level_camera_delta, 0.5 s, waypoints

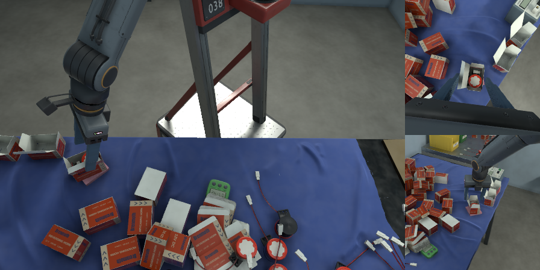R -268 634 351, -29 94 -17, -51 0 86, 78. Camera 742, 5 83 55, 100 -6 0

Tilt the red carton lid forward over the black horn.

R479500534500501500500
